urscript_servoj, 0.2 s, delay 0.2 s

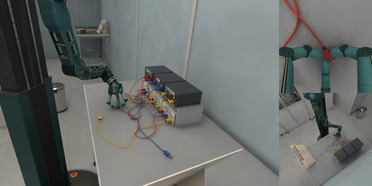R joints -82 9 68 -53 -87 -80, 245 288 7, 21 -12 -97, -95 19 -23, 22, tips 0 -19 136, 18 10 137, -16 9 136. Torso joints 827. Base. Camera 590 -701 596, -19 88 -42, 97 23 3
servoj([-1.4267, 0.1501, 1.1832, -0.9276, -1.5255, -1.3983])
rq_move(217)
set_thumb([0.000, -0.019, 0.136])
set_index([0.018, 0.010, 0.137])
set_middle([-0.016, 0.009, 0.136])
set_torso([0.827])
set_base([0.000, 0.000, 0.0000])

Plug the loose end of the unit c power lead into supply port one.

servoj([-1.4450, 0.1272, 1.3313, -0.9243, -1.6158, -1.4880])
rq_move(218)
set_thumb([0.000, -0.019, 0.137])
set_index([0.017, 0.010, 0.137])
set_middle([-0.017, 0.009, 0.136])
set_base([0.000, 0.000, 0.0001])
